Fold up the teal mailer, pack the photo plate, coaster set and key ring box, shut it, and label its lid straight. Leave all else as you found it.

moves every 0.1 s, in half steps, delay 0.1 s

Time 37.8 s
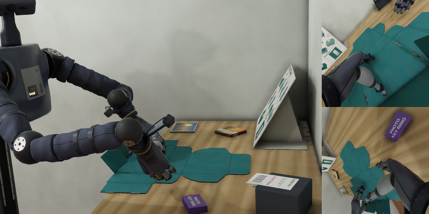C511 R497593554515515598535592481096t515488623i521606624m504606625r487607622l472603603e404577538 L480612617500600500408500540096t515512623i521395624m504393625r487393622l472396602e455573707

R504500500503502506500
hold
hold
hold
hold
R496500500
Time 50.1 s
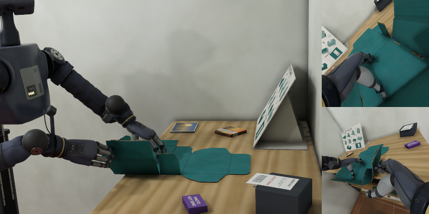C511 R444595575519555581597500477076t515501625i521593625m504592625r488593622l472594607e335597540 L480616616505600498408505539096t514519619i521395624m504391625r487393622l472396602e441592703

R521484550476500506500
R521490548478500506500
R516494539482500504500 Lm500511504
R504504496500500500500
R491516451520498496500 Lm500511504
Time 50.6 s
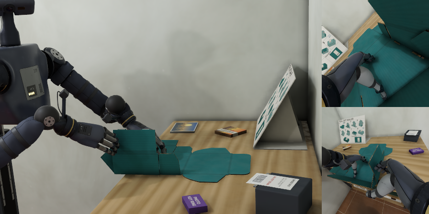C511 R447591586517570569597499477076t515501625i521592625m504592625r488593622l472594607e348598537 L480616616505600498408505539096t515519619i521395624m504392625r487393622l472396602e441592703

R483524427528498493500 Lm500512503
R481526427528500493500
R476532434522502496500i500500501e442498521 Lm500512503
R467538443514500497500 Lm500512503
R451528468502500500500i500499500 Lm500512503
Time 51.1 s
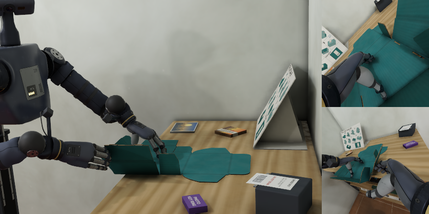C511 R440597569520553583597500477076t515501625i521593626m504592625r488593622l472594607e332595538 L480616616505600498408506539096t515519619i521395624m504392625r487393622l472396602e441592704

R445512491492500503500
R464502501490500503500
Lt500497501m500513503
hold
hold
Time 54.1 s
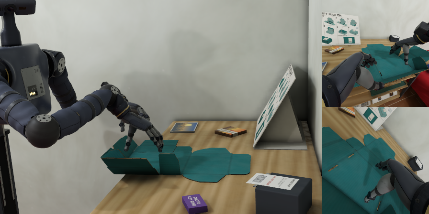C511 R478606608499600500600501495096t515488623i521605625m504606626r487607622l472604602e413566540 L466597658499567426405522521061t515492625i521418626m504413625r488414622l473413609e391595751

R498546500e490518501 L472526547482474496500t500499500i500501500m500505500
R498530500e494514503 L477528538482476496500i500503500m500505500r500504500l500503500
R500526500e494512503 L486530521486480497500t500498500
R500528498 L504536496490486499500t500497500l500501500
R500536498500500502500 L525546464
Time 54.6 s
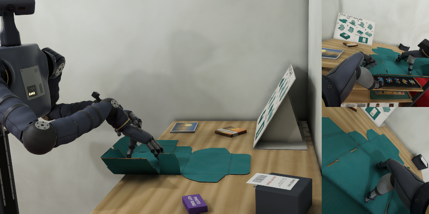C511 R478615608501600500600499495096t515488623i521605625m504606625r487607622l472604602e410571540 L461604667518555418404527497054t515489625i521420626m504420625r488420622l473418610e363595748

R500540498 L532540457t500497500
R500538496 L520520476t500496499i500503499m500502499
Rt501502501m501503502 Lt500498500i500500499m500500499
L504504500i500499500m500499500
Rt502503501m501504502 Lt500501500m500499501
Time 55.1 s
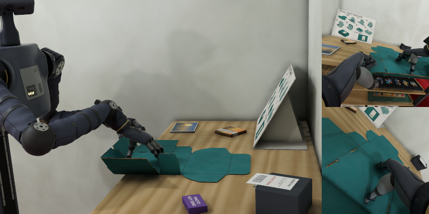C511 R479616609504600500600496495096t514486622i521605625m503604624r487607622l472604602e410572540 L465610661519554418404527495049t515485625i521422625m504421625r488420622l473418609e365601740

Rt502503501 L520498494501502506500
Rm501504502 L541490488501506512500
Rt502504502m501504502 L559484485501508516500
Rm501505502 L563484484500510518500
L561486482499510516500
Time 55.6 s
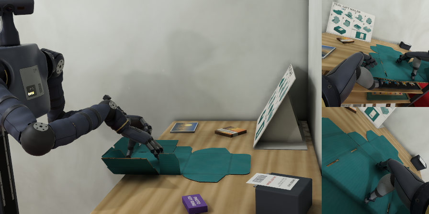C511 R479616608504600500600496495096t514486622i521605625m504605625r487607622l472604602e410572540 L473607658511555417402519500051t515487624i521420625m504421626r488420622l473418609e375604739

L558490477501512514500
Rt502504501m502506501 L555492469501514512500t500498500
L551494461501514510500t501497500
Rm502506501 L538498452501516506500
Rt503505502 L523498446500518500500t502496500
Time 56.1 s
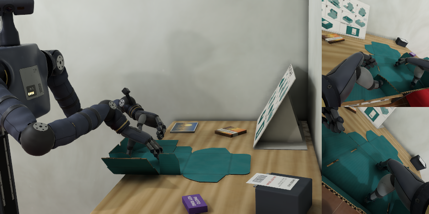C511 R478616608504600500600496495096t515487622i521605625m504605626r487607622l472604602e410572540 L485604650494556417401508513052t514488625i521420625m504421626r488420622l473418609e399603738

Rm502507500 L507494445499516494500
L487492447499510490500
Rt503505502 L474494454497504488500
L464500461497502488500
R500540498501500510500m501508501 L461506467497500488500
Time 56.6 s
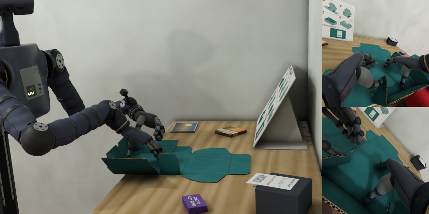C511 R478616608504600500600496495096t515488623i521605625m504605625r487607622l472604602e410572540 L481601637490555417404516523049t515484624i521420625m504421626r488420622l473418609e405605731

Rm501508500 L459510472497500490500
Rt503505502 L462512479497500492500t501501500
L466518485497500494500
L477518490500500496500t500502500
hold
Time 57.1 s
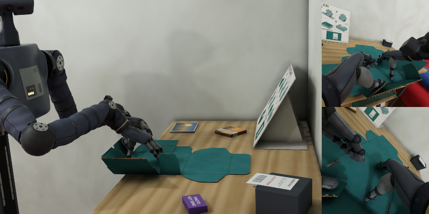C511 R478616608504600500600496494096t515488623i521605625m504606625r487607622l472604602e410572540 L469604631494554416406525522048t516484624i521420625m504421626r488420622l473418609e394609729

Rm501508500 L513502515500496502500t500504500m500499500r500499500l500499500
L530498543499492508500
L542494562499488510500t499505500i500499500m500498500r500498500l500499500
L546490568499486510500l500499500e501486528
L544490566499486512500t499503500i500498500m500498500r500498500l500498500e500486526
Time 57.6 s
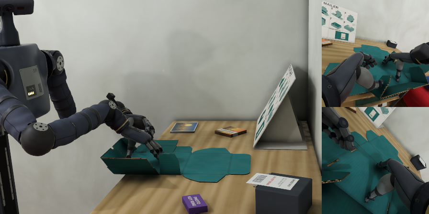C511 R478616608504600500600496495096t515488623i521605625m504606625r487607622l472604602e410572540 L474602641498554416404521516053t516488624i521420625m504419626r488419622l473417609e393607733

R502540496 L544492566499488512500t500501500r500499500e505482530
Rm502509499 L554492559500488518500t500503500i500495500m500496500r500496500l500496500e522484524
L567492546499490532500r500496500
L579490533498490548500t500507500i500492500m500493500r500492500l500494499
Rm501506500 L587490524499492558500t500506500m500494500l500495499
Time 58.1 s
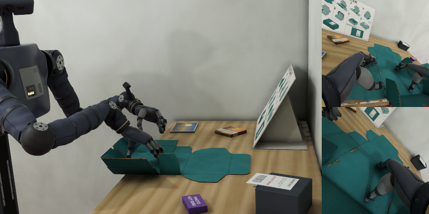C511 R478616608503600500600497495096t515487623i521605625m505610624r487607622l472604602e410572540 L487599657496552415400501505062t515492624i521415625m504415626r488414622l472412609e398603739

Rt504505502m501504501 L590490520500492562500t500506500i500494500m500493500r500494500l500495498
Rm500503501 L590492520500492562500t500507500i500494500m500493500r500494500l500495498
Rm500502501 L580492515497492558500t500507500i500493500m500493500r500493500l500493497
Rm500502501 L562496500497492555500t500506500i500494500m500495500r500494500
Rm500501501 L549500489495490551500t500506500i500494500m500494500r500494500l500495497
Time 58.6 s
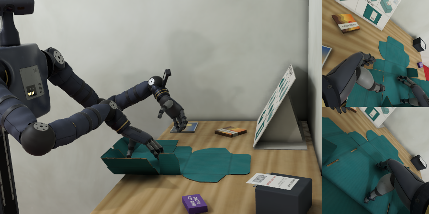C511 R479616608503600500600497495096t515487623i521605625m504610625r487607622l472604602e410572540 L507594662475541412415447499085t515503624i521403626m504403626r488403622l472403606e427593734

Rt504506502 L543502486492488547500
Rm500500501 L541504486492490545500t500504499i500496499m500495499r500495500l499495498
L541504484494490547500r500497500
Rm500499502 L543504484494490547500t500504499i500496499m500495500r500496500l499495497
Rt504507502m500498502 L541502484492488547500m500497500
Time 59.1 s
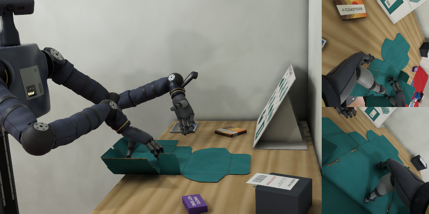C511 R479616608503600500600497495096t515487623i521605625m504609624r487607622l472604602e410572540 L517593658470522407447415497096t515509624i521396625m504396625r487396622l472398603e442585723

L533504489495490537500l500498499
Rm500498502 L520504494
Rt504508502m500497502 L510504497500500504500
Rt504509503
Rm500496502 L506506499
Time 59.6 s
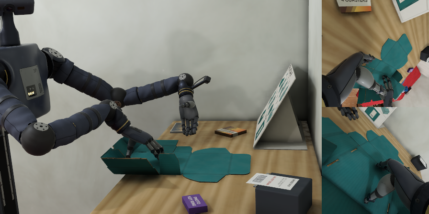C511 R479616608503600500600497495096t515486622i521605625m504609625r487607622l472604602e410572540 L521592656470512405466406498096t515512623i521394624m504394625r487393622l472395602e449579716

hold
Rt504510503m500495503
R498534496
R496526496501502510500m500494503
R494516497501502508500
R494510499498502500500m500491502
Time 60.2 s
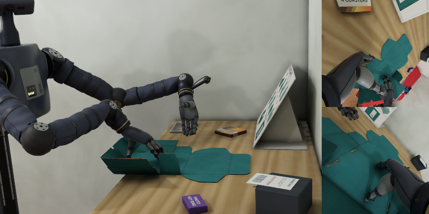C511 R478616608503600500600497495096t515488623i521605625m504610625r487607622l472604602e410572540 L521593656470513405466406498096t515512623i521394624m504394625r487393622l472395602e449579716

R492506501497500490500t504507502m499490502
R490502501494500480500m499492501
R490502501493502472500
R490502501493502469500t503505501
R492502503493500472500t502504501m500500499e484514495
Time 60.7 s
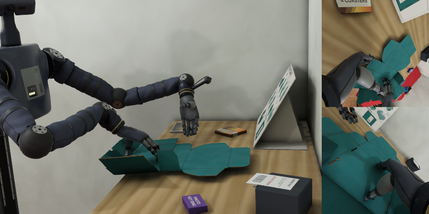C511 R477614608516599496599484495096t516491624i521605625m504602627r487607622l472604602e407574539 L522593656470513405466406498096t515512623i521394624m504394625r487393622l472395602e449579716

R496506502497500484500t502503501m500502499
R500508500t502502501m500502499
Rt502501500m500503499
Rm500503499
Rt502500500m500503500
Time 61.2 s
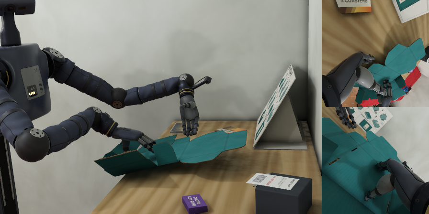C511 R476613609528596494596472496096t516491624i521605625m504603626r487607622l472604602e405575538 L522593656470513405466406498096t515512623i521394624m504394625r487393622l472395602e449579716

Rm500503500
hold
Rt501500500
hold
Rm501501500
Rt501500500
hold
Rt501499500
Rt501499499
hold
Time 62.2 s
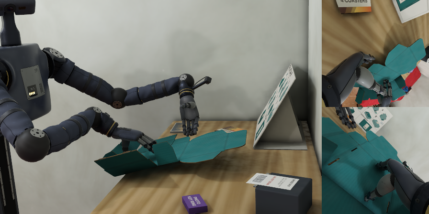C511 R476614609528596494596472496096t516490624i521605625m504607625r487607622l472604602e405575538 L522593656470513405466406498096t515512623i521394624m504394625r487393622l472395602e449579716

Rm500499500
Rt502500500
hold
Rt502503501
Rm499499500
Rt501503500
L500504500
Rm500498500 L500522498
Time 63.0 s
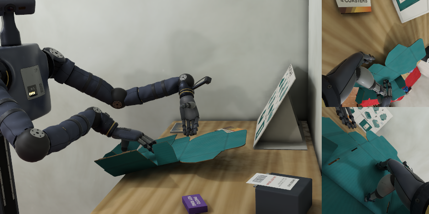C511 R476614609528596494596472496096t515490623i521605625m504607625r487607622l472604602e405575538 L522593656470513405466406498096t515512623i521394624m504394625r487393622l472395602e449579716

Rt502503501 L499540492
L494536478500504500500
L489518465500508500500
R506514497503502508500 L484506455500510500500
R510522495506502520500m500499501 L482502457500510500500
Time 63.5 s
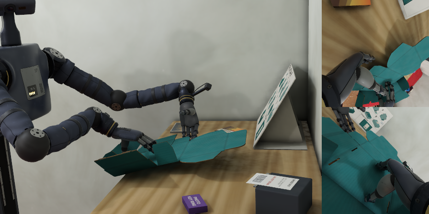C511 R476614609528596494596472496096t515489623i521605625m504606625r487607622l472604602e405575538 L520599652468512406466406499096t515512623i521394624m504394625r487393622l472395602e449581714

R512530495506500526500 L489502473500508500500
R512536495504500526500m500500501 L499502486
R512540495504500526500t502504501 L496490478500502500500
R510544495506500526500t502504501 L490480459500502502500i499502501
R506542495t502505501m501503501 L489478445500502504500i499503501
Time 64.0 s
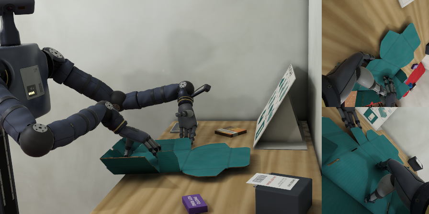C511 R478615609506600499600494495096t515487622i521605625m503603625r487607622l472604602e409572540 L517598645462513408466406501096t515512623i521392623m504394625r487393622l472395602e449581710

R500540496501502506500m502504502 L495482442501498508500i500503501
Rm502506502 L499494442501494514500i500502501
R500542496501500508500m502507501 L501508442500490520500
L503524447498490524500i500499500
Rm502508501 L508534457498490524500i500498500
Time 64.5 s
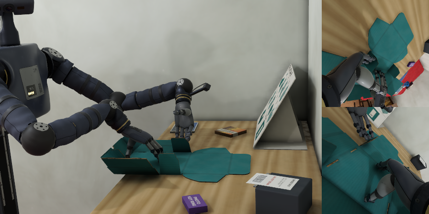C511 R479616608503600500600497495096t516489622i521605625m504602625r487607622l472604602e410572541 L513594630465510407475403499096t515512623i521396625m504393625r487393622l472395602e450581702

Rt500503500m502509501 L511540467500492522500
Rm502510501 L512540477500496520500
Rm502511501 L509528487499498512500
Lm500495500
Rt500503501m502512500 Lm500492499
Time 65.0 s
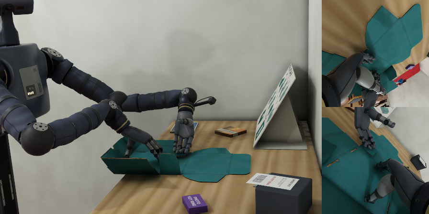C511 R478616608503600500600497494096t516489622i521605625m504603625r487607622l472604602e410572541 L514600622469503405492400499096t515512623i521394624m504400626r488394622l472395602e452579695

Lm499491499r500498499
Rm502513499 Lm499490498
R502542496m502513499 Lm499489498
Lm499488497
Rm501505499 L506516495m499487497r500497499
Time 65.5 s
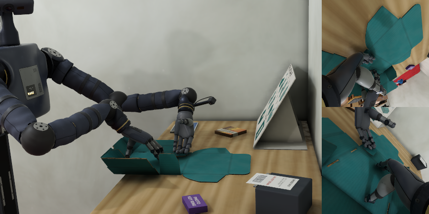C511 R479616609502600500600498494096t515489622i521605625m505614625r487607622l472604602e410572541 L514600622469504405492400499096t515512623i521394624m504399627r488394622l472395602e452580695

Rm501501500 Lm499486497
R499540494m500499500 Lm499485496
Rm500497501 Lm499485496
Rm500496501 Lm500484495
Ri499502499m500494502 Lm500484495
Rm500493502 Lm500483495r500498500
Rm500491503 Lm500482495
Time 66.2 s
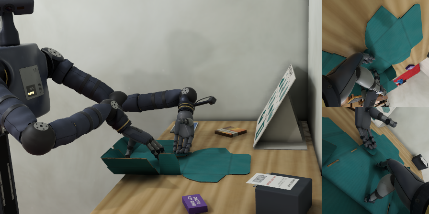C511 R479616609501600501600499495096t515488622i521604625m505614623r487607622l472604602e410572541 L514600622469503405492400499096t515512623i521394624m504397626r487393621l472395602e452579695

Ri500503499m500490503
Rm500488503 L504518500m500482494
Ri500504498m500487503 Lm500481494
Rm499485503 L506520499
Ri500501500m499484504 L505510508500502498500
Ri500501500m499483504 L505486530501506484500m501481494
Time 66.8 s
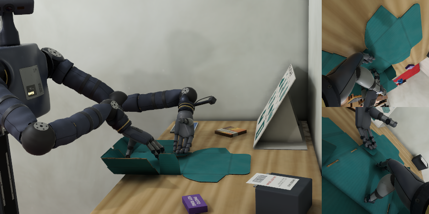C511 R479616609502600501600498495096t516488622i521605624m505613623r487607622l472604602e410572541 L514600622469503405492400499096t515512623i521394624m504396626r487392621l472395602e452579695

Rm499482504 L507470556501510472500r500501500
Rt499505501m499481504 L509474572499512470500
Rm499480504 L511486571499516470500t500499501i500501501m500505502r500503500l500501501
R493538495m499479504 L513496559503522468500m500515505
Rt500506501m499478504 L514496543508528461500i500505501m500514504r500505500l500503502
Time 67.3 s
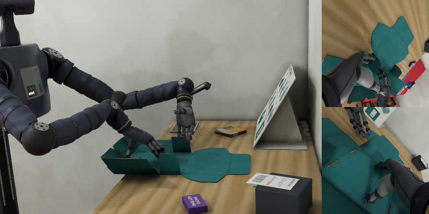C511 R479616609503600501600498495096t515486622i521605624m504612624r487607622l472604602e410572541 L515594638460513409467406501096t515512623i521395624m504381622r487394621l472396603e450581705

Rm499477503 L512488523514534455500t500493502i500508502m500511503
L509482509518538450500t500499501i500503501m500505501r500502500l501500500
Rm500476503 L506480501519538448500t500495500i500503500m500506500r500504500l501503502
Rm500475503 L506480501519538446500t500496500i500503500m500511500r500506500
Rm500474503 L506480503519540446500m500505500
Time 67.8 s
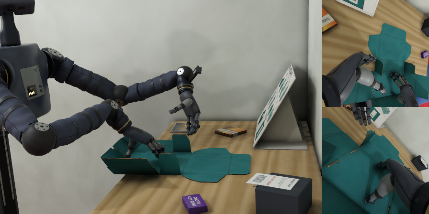C511 R479616609503600501600497496096t515486622i521605624m504611624r487607622l472604602e410572541 L516591644447547430429430506092t515507624i521402626m504398625r487400621l472400604e453575710

Rm500473503 L504482502518540450500t500491500i500503499m500505500r500506500l500506503
Rm500472503 L504488498512540455500t500493500m499505500r500505500l500506503
L503494492506544461500t500497499i500504500r500506500l500507503
Rt499507502m500472503 L503498486501548470500t500511498i500506500m500505500r500504500
Rm500472502 L500502482496550478500t500511499i500506500m500505500r500506500l500504501
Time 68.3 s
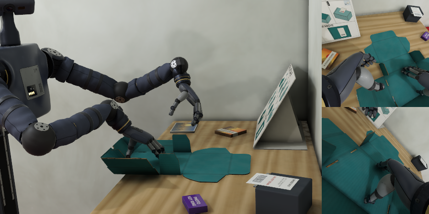C511 R480616609503600500600497495096t516486621i521605624m504609625r487607622l472604602e410572541 L516587645452577458413463533076t515498625i521408625m504407625r488409621l472408608e455572712

R491540495 L498506480496552480500i500505500m500505500l500503501
Rm500473502 L500506482496552478500i500506500m500505500r500505500l500505500
Rt499508501 L498504482496552478500m500505500
Rm500473502 L498504482496552478500i500505500m500505500r500505500l500504500
L498504482494552478500i500504500m500505500l500503500
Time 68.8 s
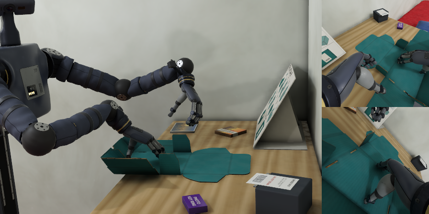C511 R480616609504600500600496495096t515485621i521605624m504607625r487607622l472604602e410572541 L515588641453586479434482572077t515508624i521417625m504415625r488416621l473415609e457568707

L498506482496552478500i500505500m500505500r500505500l500505500
L498504482496550478500m500505500r500504500
L498504482496550478500t500485502i500505499m500502499r500505500l500504500
L496504482496552478500t500496501i500501500m500502500r500501500l500501500
L496506482496552478500t500491500i500504500m500505500r500505500l500505500
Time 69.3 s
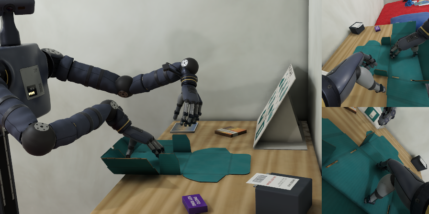C511 R480616609504600500600496495096t515486621i521605624m504606625r487607622l472604602e410572541 L514589637466594495473495596063t515501625i521424625m504422625r488423621l473422609e460564700

L497504484496552478500t500492499
L499508484496550478500i500504500m500505500r500505500l500505500
L499512486496544482500t500490499i500504500m500505500r500504500l500504500
L499524488497534486500t500488500i500504500m500505500r500505500l500504500
Rt498506502 L501542494499518492500t500487500i500504500m500504500
